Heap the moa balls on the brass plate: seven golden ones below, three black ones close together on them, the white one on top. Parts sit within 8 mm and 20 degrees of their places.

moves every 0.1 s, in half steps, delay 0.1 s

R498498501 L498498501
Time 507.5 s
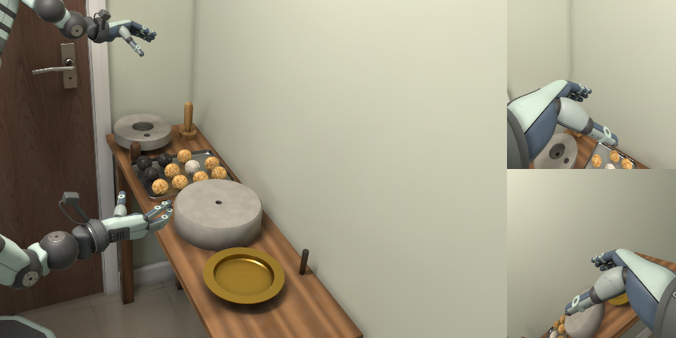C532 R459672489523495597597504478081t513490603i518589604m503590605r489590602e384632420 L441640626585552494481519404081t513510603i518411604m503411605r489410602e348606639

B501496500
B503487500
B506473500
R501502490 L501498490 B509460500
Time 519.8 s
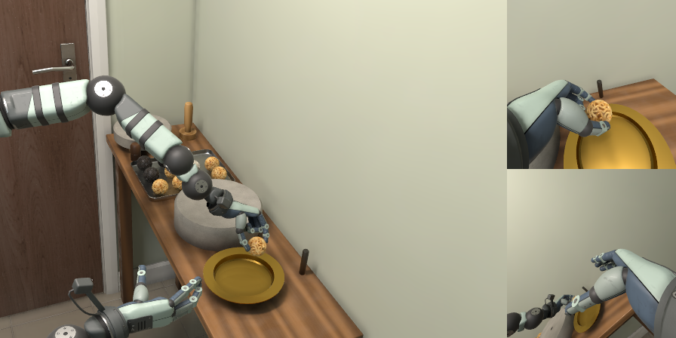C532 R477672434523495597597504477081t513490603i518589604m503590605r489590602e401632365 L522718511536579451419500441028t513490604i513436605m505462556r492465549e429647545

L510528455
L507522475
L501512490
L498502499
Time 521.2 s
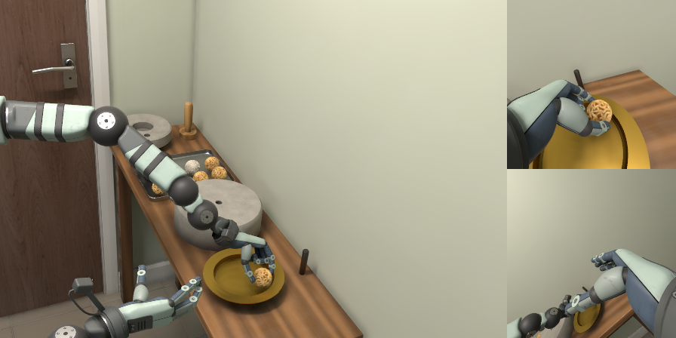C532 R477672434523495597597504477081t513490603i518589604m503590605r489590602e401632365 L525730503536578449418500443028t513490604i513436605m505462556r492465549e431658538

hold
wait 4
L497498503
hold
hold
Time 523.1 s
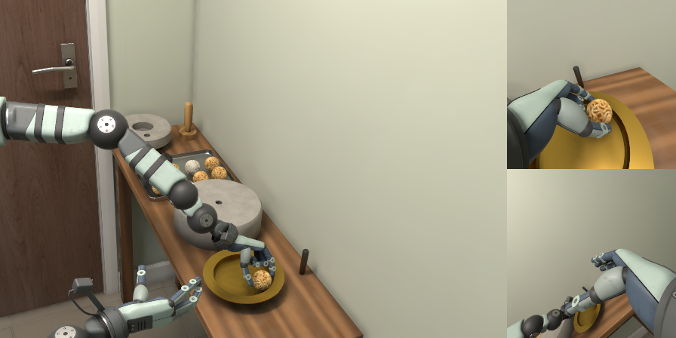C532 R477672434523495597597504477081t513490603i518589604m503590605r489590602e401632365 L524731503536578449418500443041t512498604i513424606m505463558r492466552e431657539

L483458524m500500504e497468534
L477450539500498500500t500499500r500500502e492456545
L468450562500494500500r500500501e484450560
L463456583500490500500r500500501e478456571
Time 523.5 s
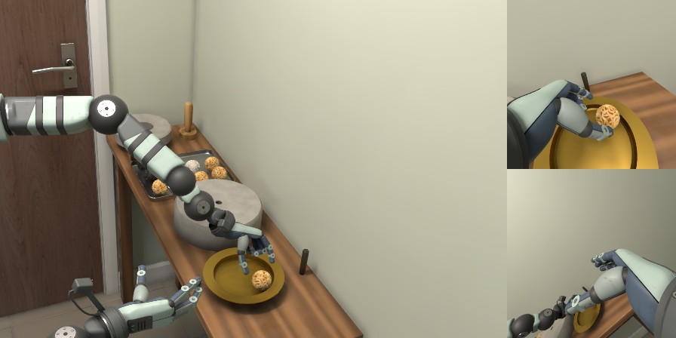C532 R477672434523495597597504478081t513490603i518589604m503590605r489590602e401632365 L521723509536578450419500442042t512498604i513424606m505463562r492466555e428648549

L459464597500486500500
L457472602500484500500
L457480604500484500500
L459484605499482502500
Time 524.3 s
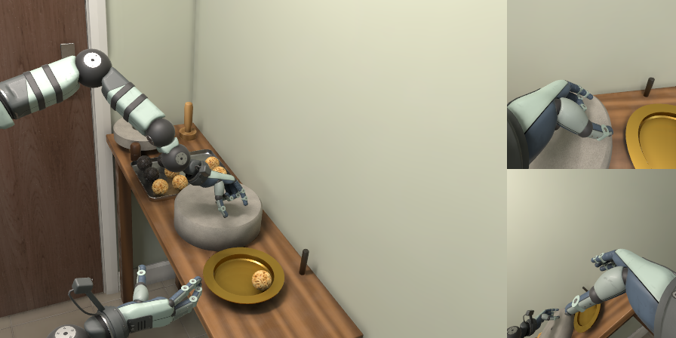C532 R477672434523495597597504478081t513490603i518589604m503590605r489590602e401632365 L505714552547579460435500424042t512498604i513424606m505463562r492466555e412637577

L460498607502478501500
L461498605502478501500
L461500605500478500500e457510542
L461502605500476500500e458514538
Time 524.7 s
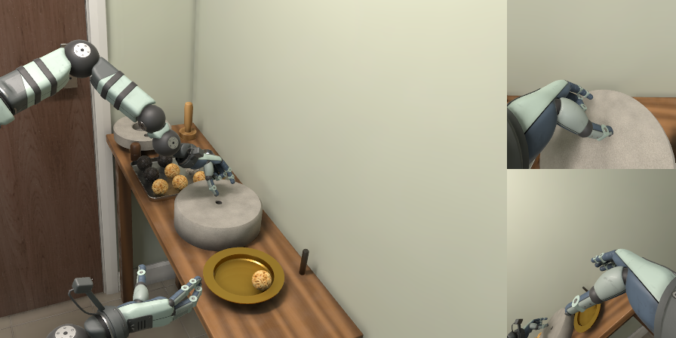C532 R477672435523495597597504478081t513490603i518589604m503590605r489590602e402632365 L497713574553579468448500414042t512498604i513424606m505463562r492466555e402637586

L462504608500476500500
L465506606500478500500
L465508606500480500500
L466510607500480500500
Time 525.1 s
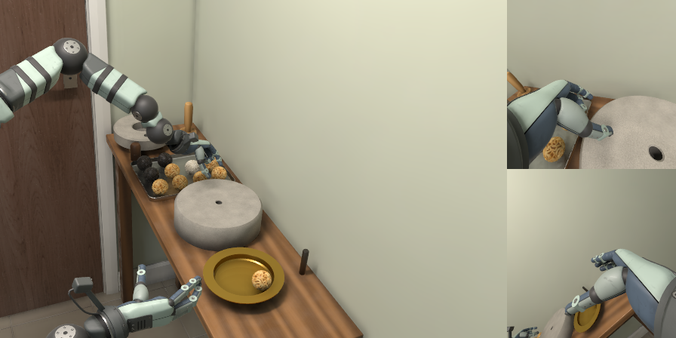C532 R477672435523495597597504478081t513490603i518589604m503590605r489590602e401632365 L490715597557579477463500407042t512498604i513424606m505463562r492466555e394640593

L467512605500480500500
L467518605500482500500
L472522602500484500500
L475526599502486501500
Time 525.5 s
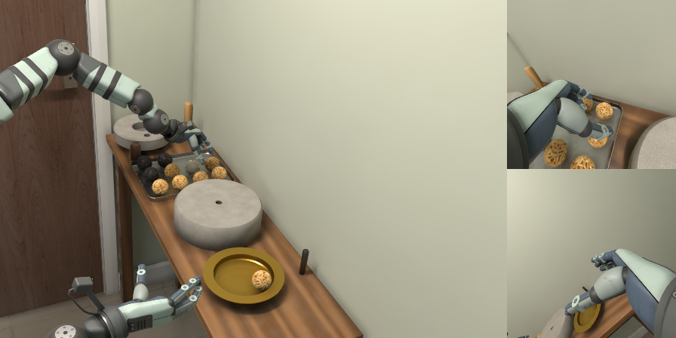C532 R477672435523495597597504477081t513490603i518589604m503590605r489590602e401632365 L483719622560579486477500403042t512498604i513424606m505463562r492466555e390644596

L484530583502490501500
L491532564500492500500
L500530537
L503526518
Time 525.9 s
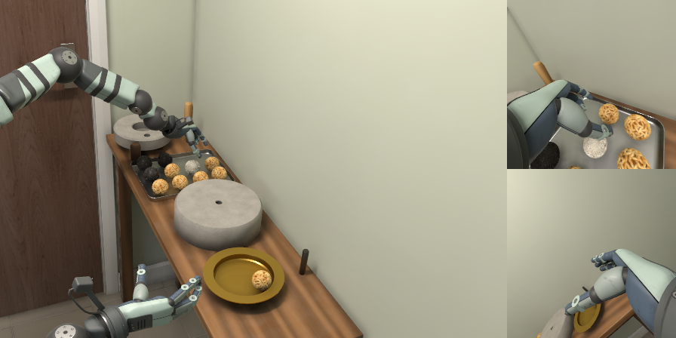C532 R477672435523495597597504477081t513490603i518589604m503590605r489590602e401632365 L481725636560579489483500402042t512498604i513424606m505463562r492466555e393649596

L503514505
hold
hold
hold
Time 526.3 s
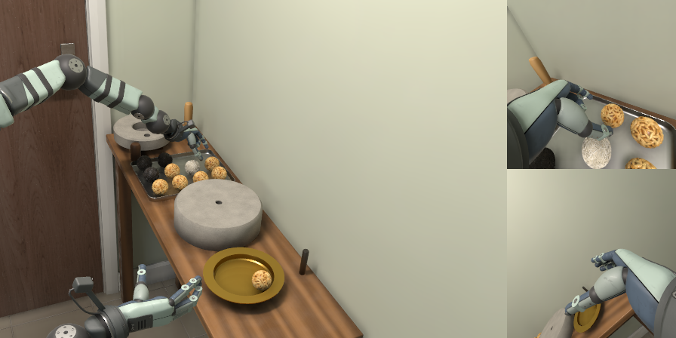C532 R477672435523495597597504477081t513490603i518589604m503590605r489590602e401632365 L482728637560579489483500402042t512498604i513424606m505463562r492466555e394651595

hold
hold
L499498498
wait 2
L499498498
hold
L501500498t500499500i500501500
L513514497501500498500t500495500i500504500
L526530495
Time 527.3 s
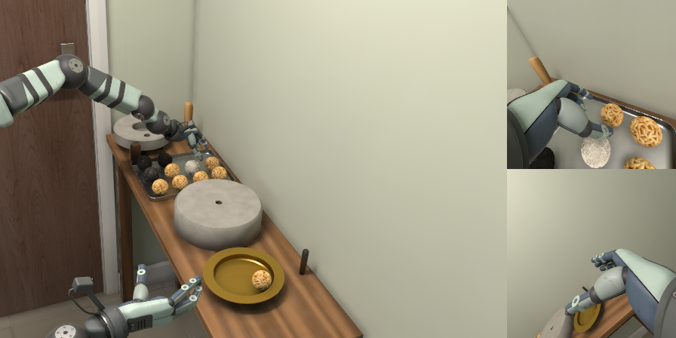C532 R477672435523495597597504477081t513490603i518589604m503590605r489590602e401632365 L483728637560579489483500402041t512497604i513424606m505463562r492466555e396652594

L529536491i500504500
L522528494t500496500i500504500
L512518495i500504500
L505508497t500497500i500504500
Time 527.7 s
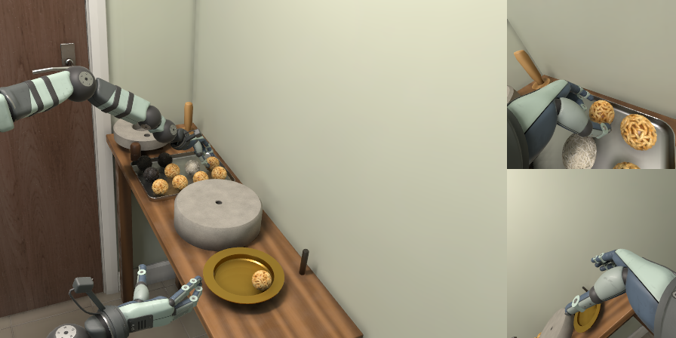C532 R477672435523495597597504477081t513490603i518589604m503590605r489590602e401632365 L488735636561579489483500402033t512492604i513429606m505463562r492466555e402658590

L502502499t500496500i500504500
L500500500t501496500i500505500
Lt501501500i500501500
Lt500497500i500504500r500500499
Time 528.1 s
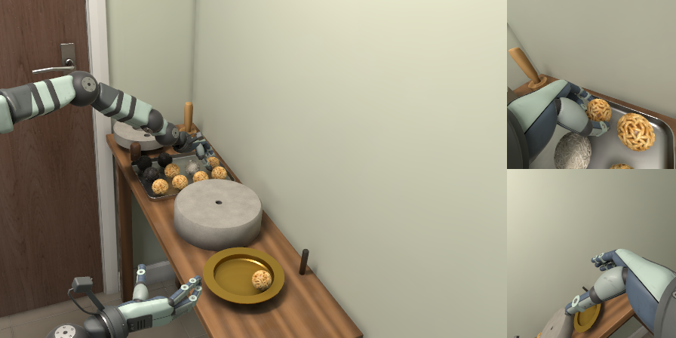C532 R477672435523495597597504477081t513490603i518589604m503590605r489590602e401632365 L489736636561579489483500402029t513490604i513433606m505463562r492466555e403659590

Lt500495499i500505499m500500497r500500498
Lt499493499i500506499
Lt500493499r500500497
Lt500493500i501506500m500500497
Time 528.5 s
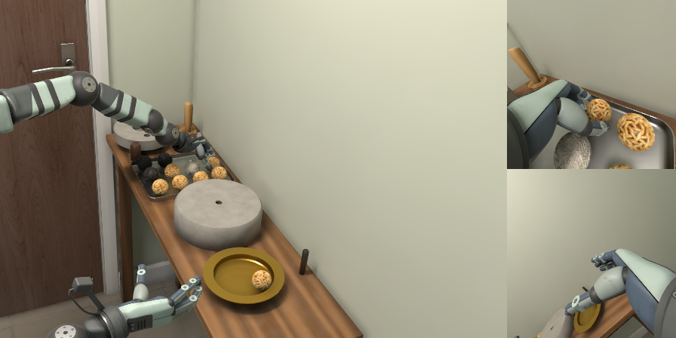C532 R477672435523495597597504477081t513490603i518589604m503590605r489590602e401632365 L489736636561579489483500402028t513489604i512434605m505463559r492466554e403659590

L498494499r500500498
L499480498m500500497r500499498
L497464495
L498444491500502500500
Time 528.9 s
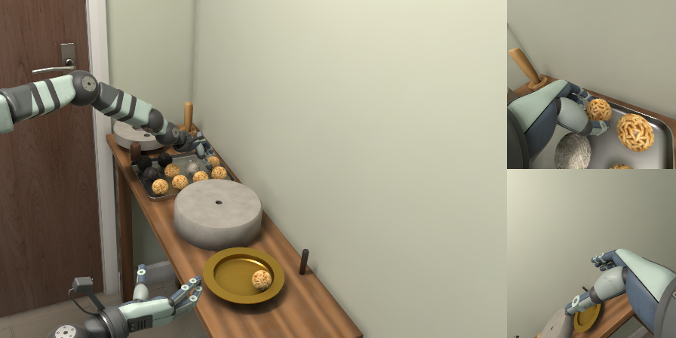C532 R477672435523495597597504477081t513490603i518589604m503590605r489590602e401632365 L489734636561579489483500402028t512488605i513434606m505463557r492466551e402656590

L502428484502506501500
L510416465502510499500
L512414447501512498500
L517420430500512500500e485454502
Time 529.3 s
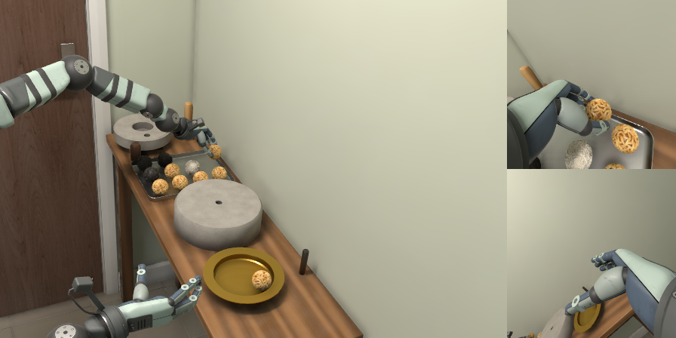C532 R477672435523495597597504478081t513490603i518589604m503590605r489590602e401632365 L491719631561579487478501403027t512488605i513434606m505463556r492465550e397645592

L523432417502514501500
L528448406502516501500
L529460402501516498500
L528472398501518498500
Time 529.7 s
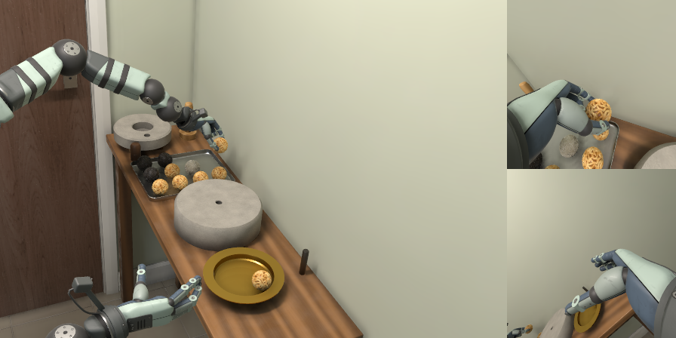C532 R477672435523495597597504477081t513490603i518589604m503590605r489590602e401632365 L496706613559579482468502405027t512488605i513434606m505463556r492465550e397638591

L531480396501518498500
L531490394502518501500
L531496394502520501500
L529502394500520500500
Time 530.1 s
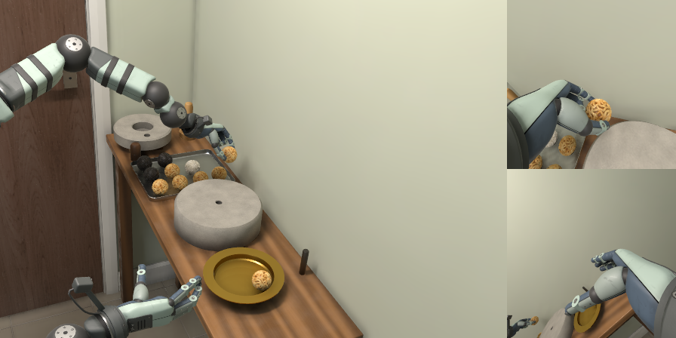C532 R477672435523495597597504477081t513490603i518589604m503590605r489590602e401632365 L502703591557579475456503410027t512488605i513434606m505463556r492465550e403634585

L529506396501520498500
L531510396502520499500
L531512396502518499500
L531516396501518498500
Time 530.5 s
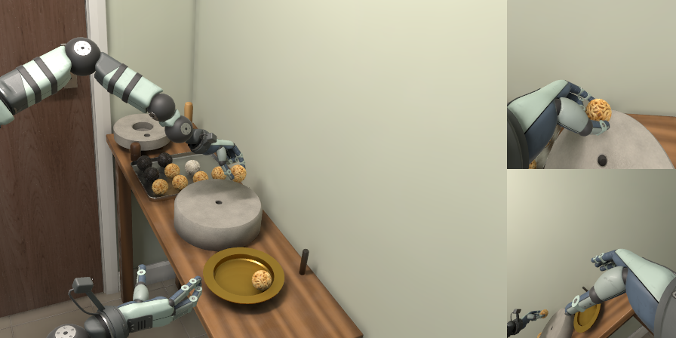C532 R477672435523495597597504477081t513490603i518589604m503590605r489590602e401632365 L509705569553579468443505418027t512488605i513434606m505463556r492465550e411634576

L530520398501518498500
L529524400502518499500
L529526400502516501500e542530445
L529530400500516500500
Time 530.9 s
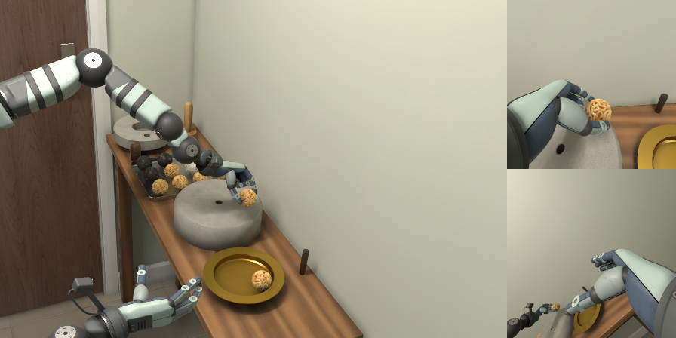C532 R477672435523495597597504477081t513490603i518589604m503590605r489590602e401632365 L516710547549579463433506426027t512488605i513434606m505463556r492465550e420638565

L526534404501514498500
L525538407501512498500
L524538411501510498500
L520538427500508500500
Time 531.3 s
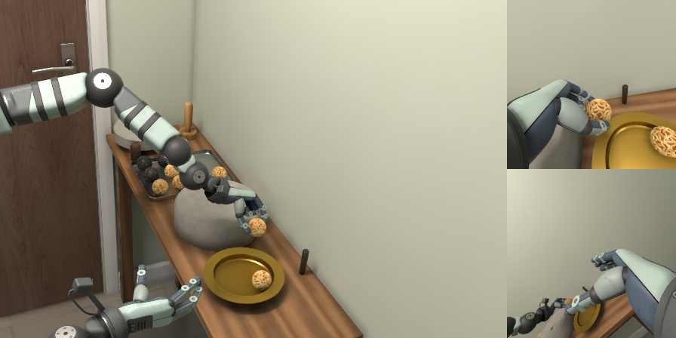C532 R477672434523495597597504477081t513490603i518589604m503590605r489590602e401632365 L522718526545579458427506432027t512488605i513434606m505463556r492465550e427646552

L516534442500506500500
L511528461
L504522476
L500512492
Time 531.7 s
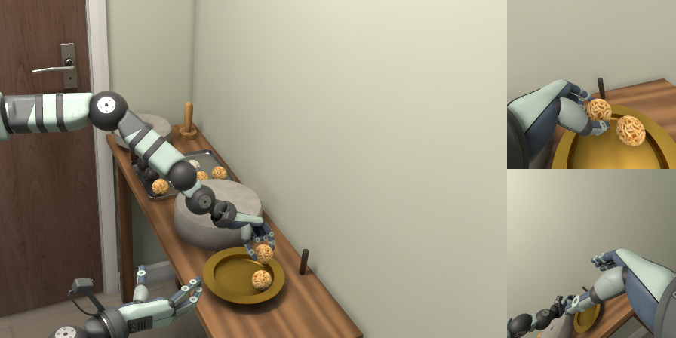C532 R477672434523495597597504477081t513490603i518589604m503590605r489590602e401632365 L525725515544579457424507435027t512488605i513434606m505463556r492465550e430653544

hold
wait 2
L498496501
hold
hold
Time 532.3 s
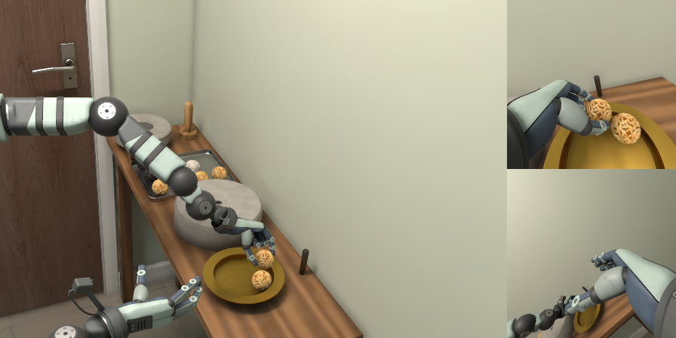C532 R477672434523495597597504477081t513490603i518589604m503590605r489590602e401632365 L525726514544579457424507435027t512488605i513434606m505463556r492465550e430653543

L497498503
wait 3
L497510503500502500500
L496522505
L496526505
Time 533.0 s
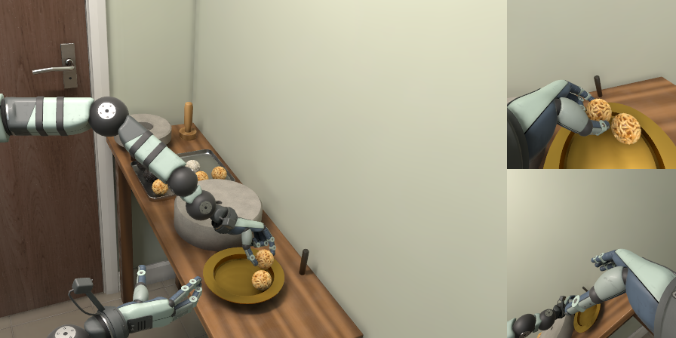C532 R477672434523495597597504477081t513490603i518589604m503590605r489590602e401632365 L525727514543579457424507436027t512488605i513434606m505463556r492465550e430655543

L498518501
L498512501
L498506501
hold
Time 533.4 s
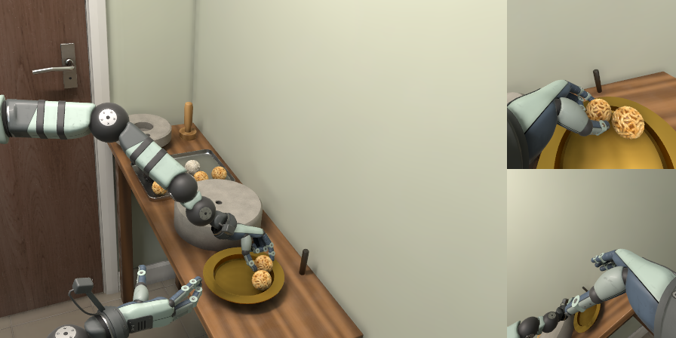C532 R477672434523495597597504477081t513490603i518589604m503590605r489590602e401632365 L525731515543579457424507436027t512488605i513434606m505463556r492465550e430657543

hold
hold
hold
L498500501
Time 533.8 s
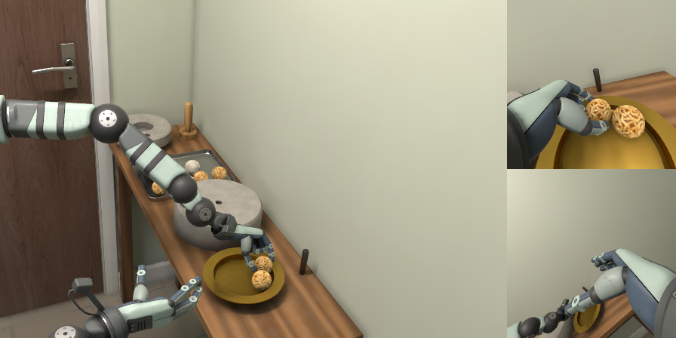C532 R477672434523495597597504477081t513490603i518589604m503590605r489590602e401632365 L525731515543579457424507436027t512489605i513434606m505463556r492465550e430657542

hold
L498500501
L498500501
hold
